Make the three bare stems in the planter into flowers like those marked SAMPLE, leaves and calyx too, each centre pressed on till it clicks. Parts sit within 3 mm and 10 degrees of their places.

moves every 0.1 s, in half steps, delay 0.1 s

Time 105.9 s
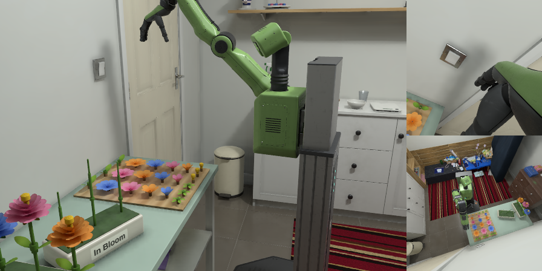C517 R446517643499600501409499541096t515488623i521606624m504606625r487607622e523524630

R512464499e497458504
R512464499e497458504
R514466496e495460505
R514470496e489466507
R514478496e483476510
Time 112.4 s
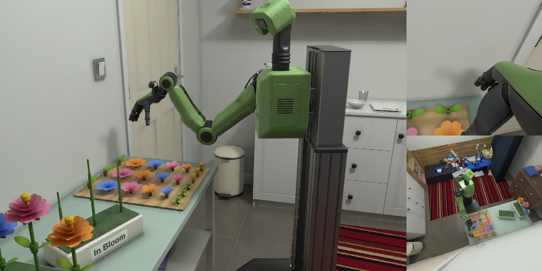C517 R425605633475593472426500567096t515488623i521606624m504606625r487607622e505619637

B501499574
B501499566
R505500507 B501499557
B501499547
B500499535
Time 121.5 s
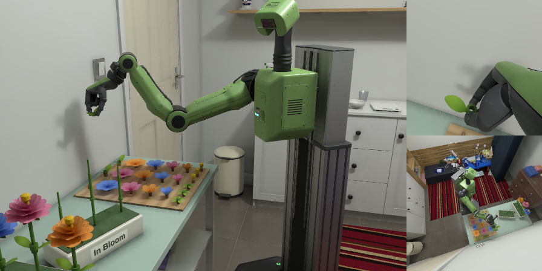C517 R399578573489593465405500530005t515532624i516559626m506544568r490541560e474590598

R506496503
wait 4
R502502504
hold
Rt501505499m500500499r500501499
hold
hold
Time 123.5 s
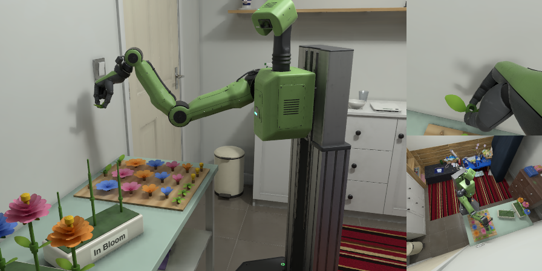C517 R400577599484593466410500543005t516532624i516559626m506544567r490542559e479590615

B500500443
B500500439
B500500434
R505502505 B500500430
B500500426
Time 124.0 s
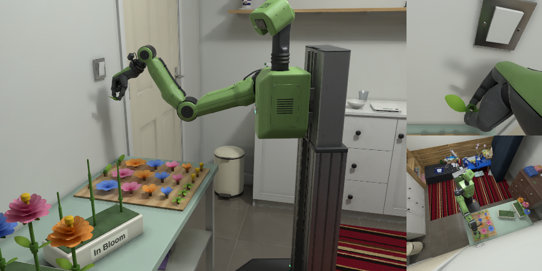C517 R409577637478593471421500562005t516532624i516559626m506544567r490542559e490590637

B500500422
R506500503500500502500 B500499419
B500499416
B498500413
B497501411
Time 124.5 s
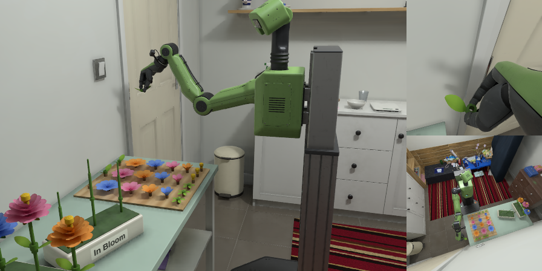C517 R429577679470593478439500579005t516532624i516559626m506544567r490542559e505590657

B499500410
R508498501 B500500410
B501500408
B501500408
B501500408
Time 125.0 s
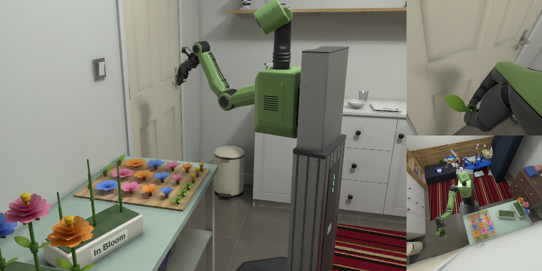C517 R475577726465593489471500596005t516532624i516559626m506544567r490542559e541590680

B500500410
B500500410
B500500411
B500500413
B500500416
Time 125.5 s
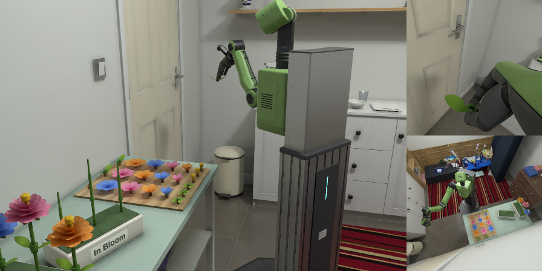C517 R527577753463593501502500600005t516532624i516559626m506544567r490542559e575590688

R506500497 B500500418
B500500421
B500500425
B500500428
B500500433
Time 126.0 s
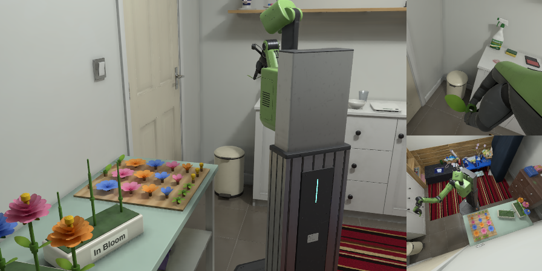C517 R574577761464593511528500596005t516532624i516559626m506544567r490542559e600590687

R504504503 B498499433
B498499439
B500499446
B501499451
B501499458
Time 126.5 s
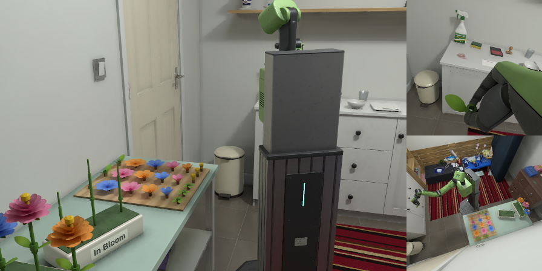C517 R614577759469593518550500586005t516532624i516559626m506544567r490542559e627589679

B500499464
R545506492 B500499469
B500499474
B500499480
B500499487
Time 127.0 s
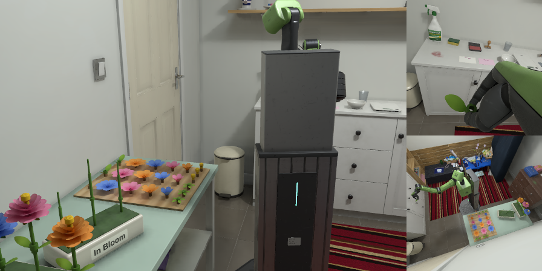C517 R633576754471593522560499580005t516532624i516559626m506544567r490542559e638589674

R541504489 B500499493
B498499498
B494499500
B488499500
R545502486500498502500 B481499498
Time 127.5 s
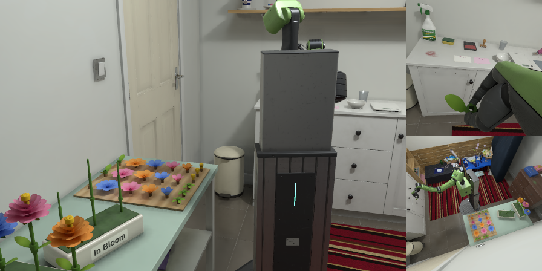C517 R635576752471593523561499579005t516532624i516559626m506544567r490542559e638589672

B474500495
B468500493
B462500493
B457500493
B451501492
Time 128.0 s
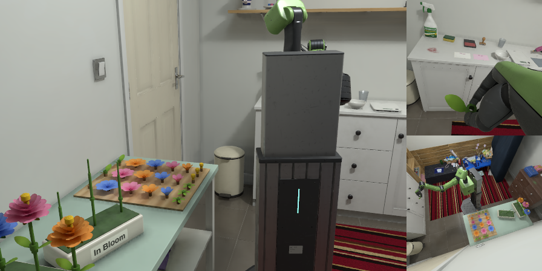C517 R633576737471593522561500580005t516532624i516559626m506544567r490542559e637589655

B445501492
B440501494
B436501495
B434501495
B431501496
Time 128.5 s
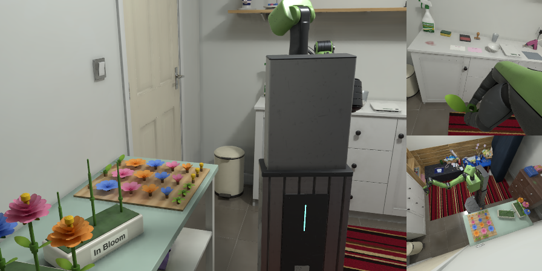C517 R634576706472593523562499579005t516532624i516559626m506544567r490542559e637589623

B427501497
B424501498
R547504486 B423501498
B422501499
B422501499
